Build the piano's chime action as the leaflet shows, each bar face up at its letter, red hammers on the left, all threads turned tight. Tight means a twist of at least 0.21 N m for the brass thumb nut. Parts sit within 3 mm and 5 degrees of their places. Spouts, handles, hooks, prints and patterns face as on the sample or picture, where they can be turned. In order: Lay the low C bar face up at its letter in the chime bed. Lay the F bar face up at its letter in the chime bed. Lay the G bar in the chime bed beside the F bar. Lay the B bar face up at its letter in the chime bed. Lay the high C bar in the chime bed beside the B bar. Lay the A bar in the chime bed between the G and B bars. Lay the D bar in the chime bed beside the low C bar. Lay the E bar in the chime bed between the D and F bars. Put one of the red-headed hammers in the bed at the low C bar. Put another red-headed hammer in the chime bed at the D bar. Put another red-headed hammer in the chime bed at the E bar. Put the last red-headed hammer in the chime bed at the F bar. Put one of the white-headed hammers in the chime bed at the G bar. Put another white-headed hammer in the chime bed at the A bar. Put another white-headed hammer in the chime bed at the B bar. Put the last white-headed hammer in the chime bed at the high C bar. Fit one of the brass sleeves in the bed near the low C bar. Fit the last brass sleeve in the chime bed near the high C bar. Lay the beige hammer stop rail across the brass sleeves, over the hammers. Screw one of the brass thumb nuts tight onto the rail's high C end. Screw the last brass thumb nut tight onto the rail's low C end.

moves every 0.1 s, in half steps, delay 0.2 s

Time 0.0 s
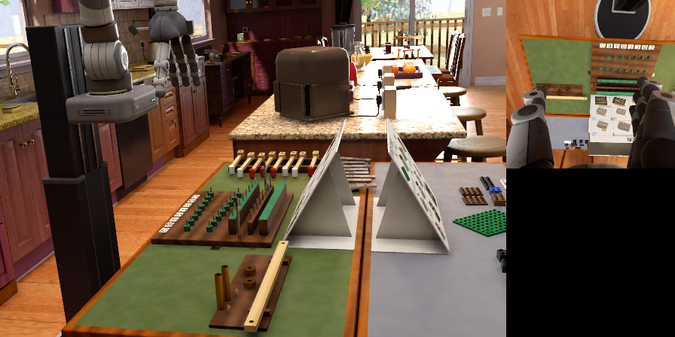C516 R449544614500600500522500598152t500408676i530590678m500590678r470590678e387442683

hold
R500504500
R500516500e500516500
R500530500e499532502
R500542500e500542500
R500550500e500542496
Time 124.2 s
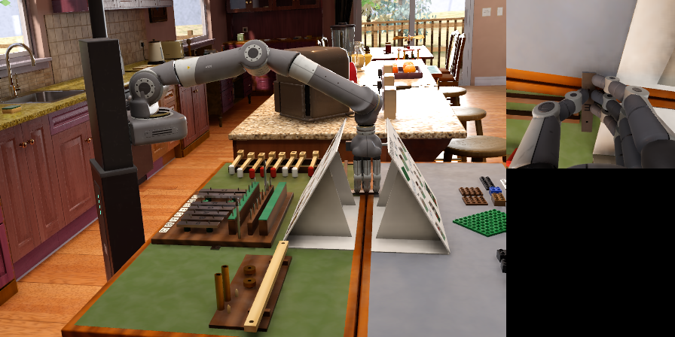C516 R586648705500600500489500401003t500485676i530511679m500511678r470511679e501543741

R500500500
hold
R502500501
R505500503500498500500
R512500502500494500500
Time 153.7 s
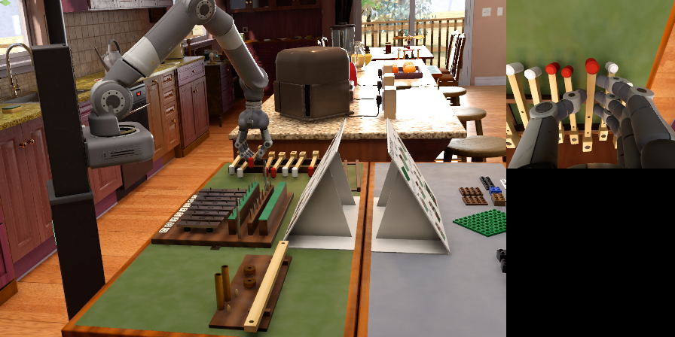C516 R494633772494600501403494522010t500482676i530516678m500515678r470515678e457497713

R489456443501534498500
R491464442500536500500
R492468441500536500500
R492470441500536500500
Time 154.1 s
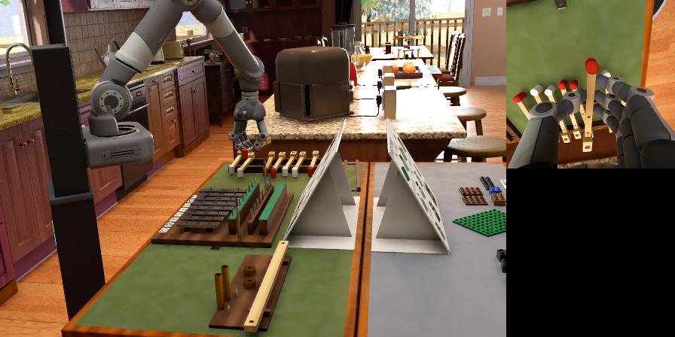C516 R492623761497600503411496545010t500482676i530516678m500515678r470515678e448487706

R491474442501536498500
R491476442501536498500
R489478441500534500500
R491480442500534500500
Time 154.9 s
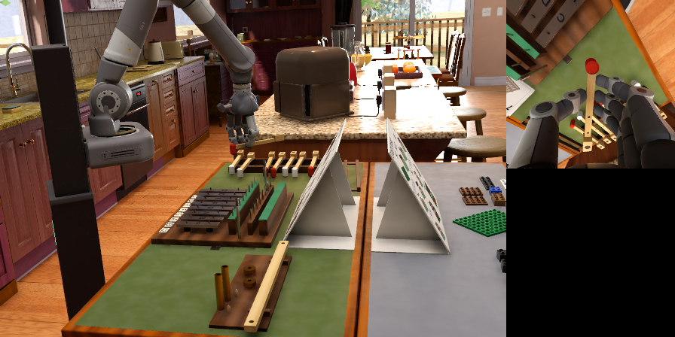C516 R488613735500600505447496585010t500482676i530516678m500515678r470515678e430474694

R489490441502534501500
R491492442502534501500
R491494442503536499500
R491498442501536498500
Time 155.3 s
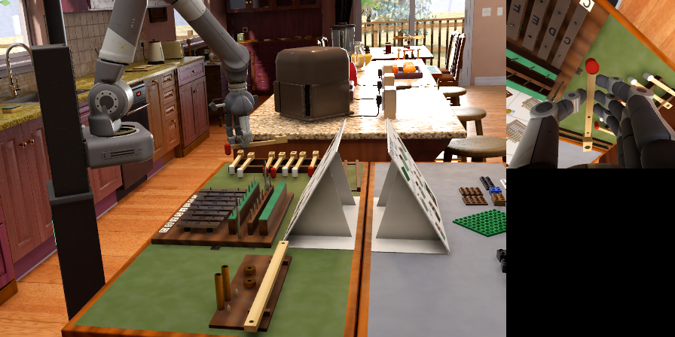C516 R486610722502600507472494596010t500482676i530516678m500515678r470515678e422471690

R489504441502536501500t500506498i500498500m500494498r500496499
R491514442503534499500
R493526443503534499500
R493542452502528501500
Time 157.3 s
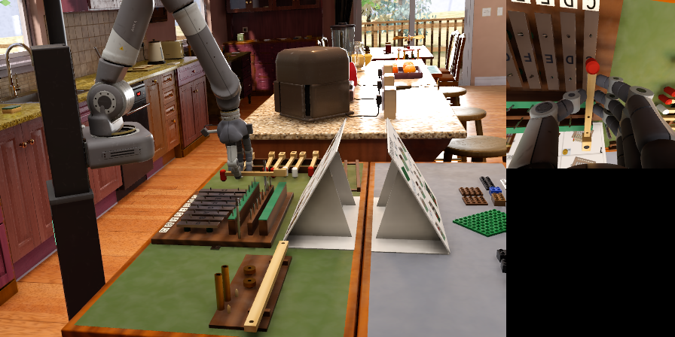C516 R482628700507599507519492598010t500482676i530516678m500515678r470515678e429473685

R498522499
R497518501
R497512501
R497506501
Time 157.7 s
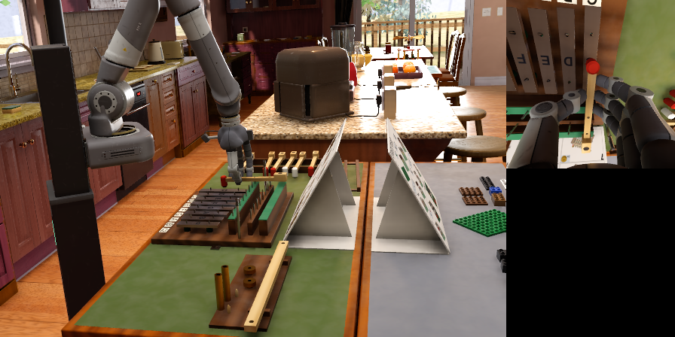C516 R482634700507599507519492598010t500482676i530516678m500515678r470514678e434476686

hold
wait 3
Rt500503499i500498499m500497499r500499499
Rt500501500i500499500m500499500r500499500
Rt500498500i500502500m500502500r500502500
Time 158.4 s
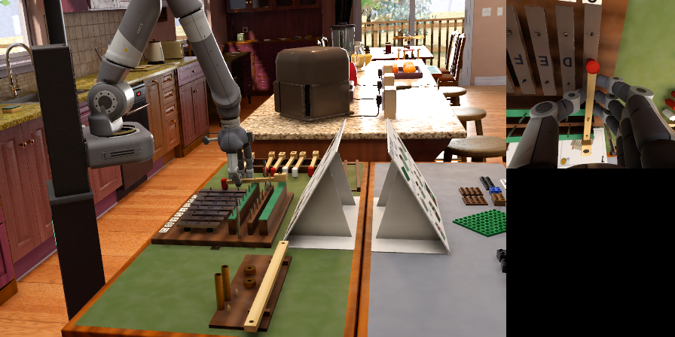C516 R482634700508599507519492598010t500482676i530516678m500515678r470514678e435476686

Rt500497500i500503500m500503500r500503500
R500500500t500496500i500504500m500504500r500504500
hold
Rt500499500m500503500r500503500
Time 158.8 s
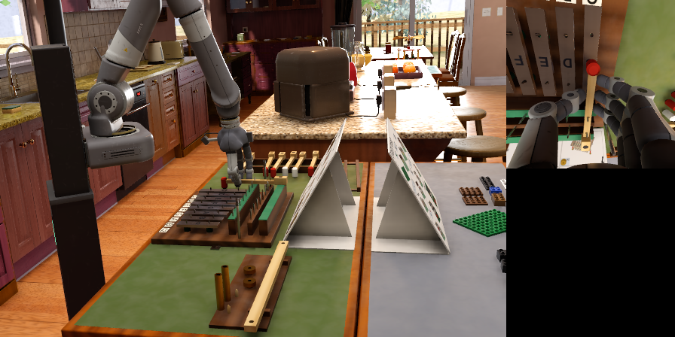C516 R482634700507599507519492598016t500479676i530519678m500518679r470517678e435476686

hold
Rr500501500
hold
R500492500i500499500m500500499
R500480500
R502460505500496500500
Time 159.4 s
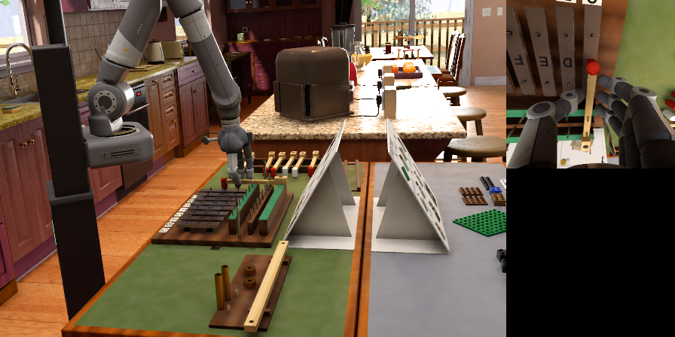C516 R482634700507599507519492598020t500477677i530520679m500520679r470520678e435476686

R506438515500490500500t500501499
R514432528497482501500
R521442544497474501500
R526460556496466503500
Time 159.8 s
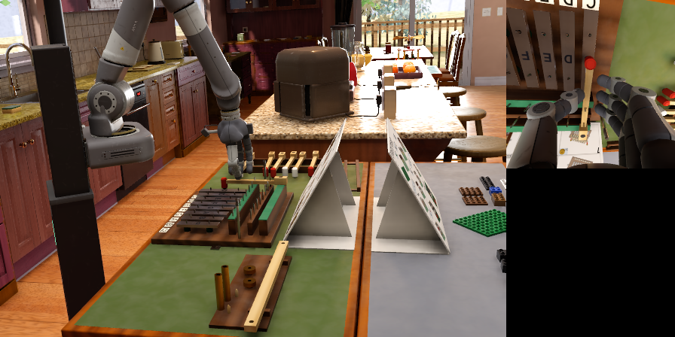C516 R483624702507599507514492599019t500478676i530520678m500520678r470520678e424471686

R528476560496464503500
R527486561497464501500
R526494560497464501500
R527498559497464501500
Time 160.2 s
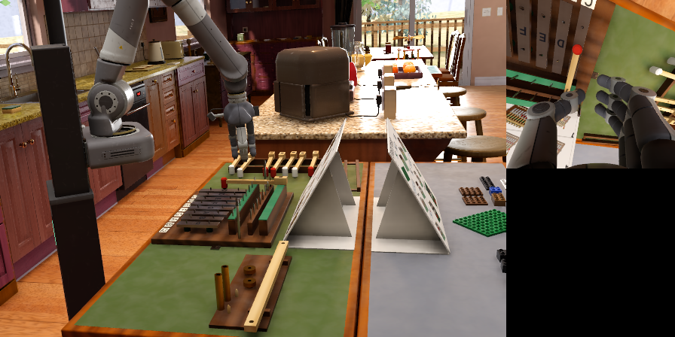C516 R488616714505600506488495599019t500478676i530520678m500520678r470520678e425472689

R527502559499464502500
R527504559499464502500
R526506560499464502500
R526508560500464500500
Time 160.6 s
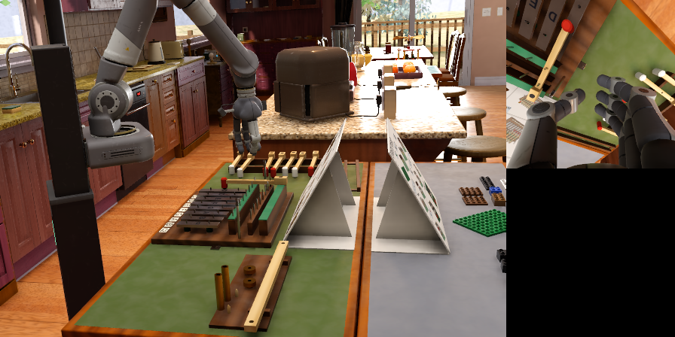C516 R494616727502600505462496592019t500478676i530520678m500520678r470520678e433476693

R526508560500464500500
R527510559499464502500
R527512559499464502500
R527516559500464500500
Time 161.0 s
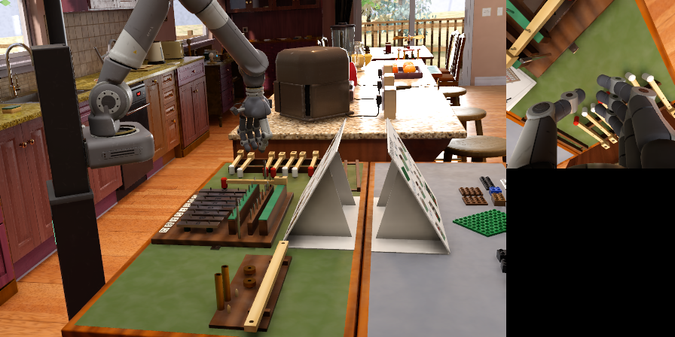C516 R499617739500600504440497580019t500478676i530520678m500520678r470520678e440480696

R527516559500464500500
R526518560499464502500
R528520560499464502500
R527524559502464501500
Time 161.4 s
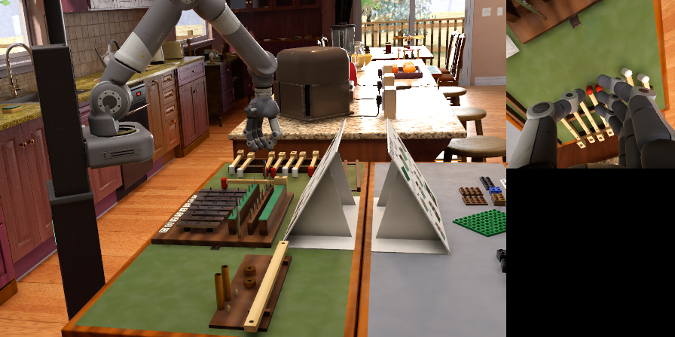C516 R505620752497600503421496561019t500478676i530520678m500520678r470520678e449487701

R525526558502466501500
R524530555502468501500
R522534547502472501500
R514532533502480501500
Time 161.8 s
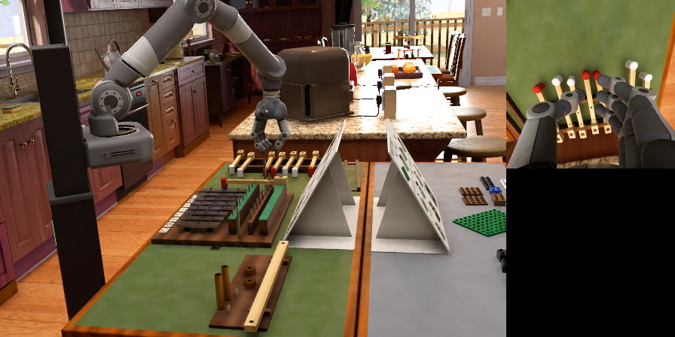C516 R511626767495600501406494534019t500478676i530520678m500520678r470520678e461500709

R507522516500490500500
R502512505501496498500
R499506502
hold
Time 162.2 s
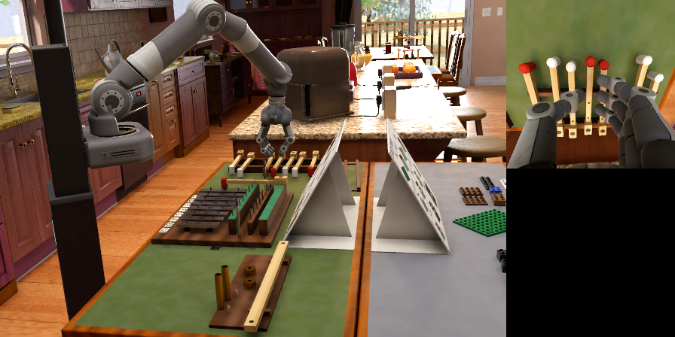C516 R514632773493600501403493522019t500478676i530520678m500520678r470520678e464506712

hold
hold
hold
R501510507
R503520515
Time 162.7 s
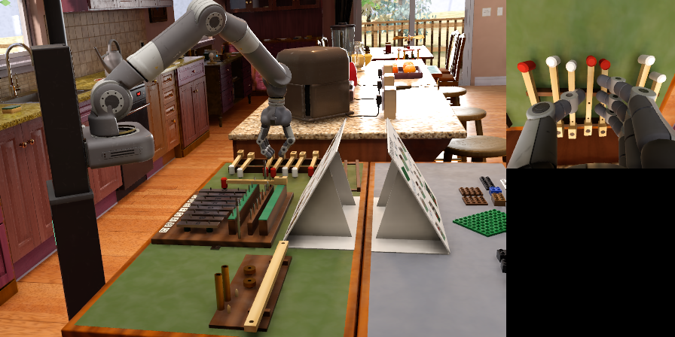C516 R514633773494600501402494521019t500478676i530520678m500520678r470520678e464506712

R502532517
R503538515
R502536508
R501530503
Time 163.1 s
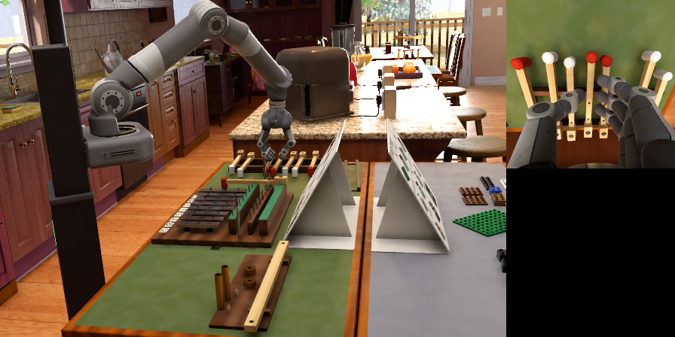C516 R515637776494600501402494521019t500478676i530520678m500520678r470520678e466509714

R500522500
R500514500
R500508500
hold
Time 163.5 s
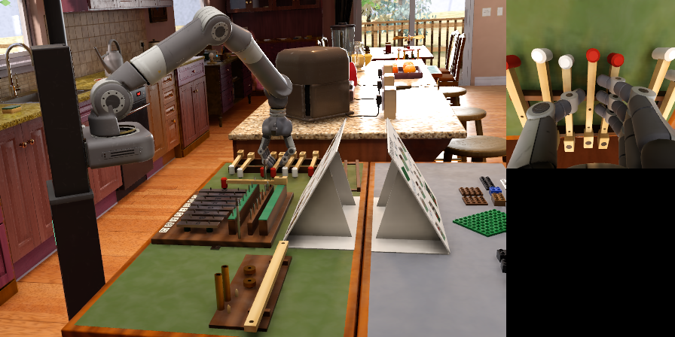C516 R515643777494600501403494521019t500478676i530519678m500520678r470520678e468514716

hold
hold
hold
Rt500504500i500494499m500496500r500495500
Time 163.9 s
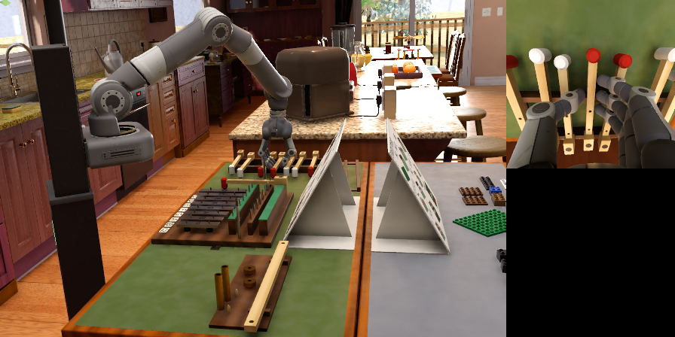C516 R515645777494600501403494521019t500478676i530519678m500520678r470520678e468514717

hold
Rt500504500i500494500m500496500r500495500
Rt500499500i500501500m500496500r500494500
Rt500499500i500501500m500496501r500499500
Rm500496501
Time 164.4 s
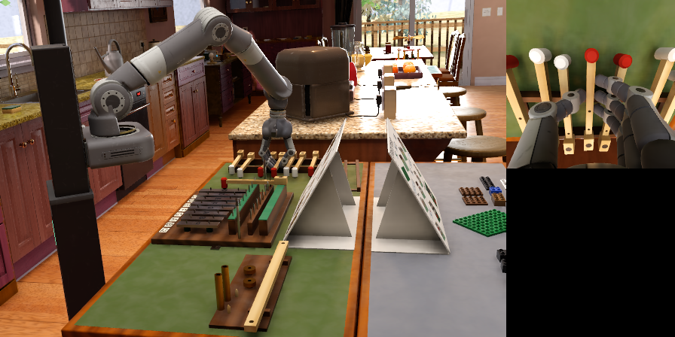C516 R515644777494600501403494521012t500481676i530515678m500516678r470516679e468514717

Rt500501500m500500499r500498499
Rt500504499i500498500m500499499r500496499
Rt500506498i500497499
Rt500505498m500498499
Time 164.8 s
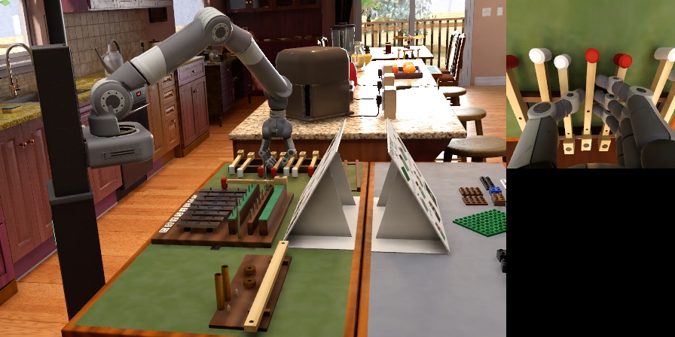C516 R515644777494600501402494521012t500479676i530516678m500515678r470514678e468514716

R500496500m500497499r500497499
R500492500
R498482499
R498470499
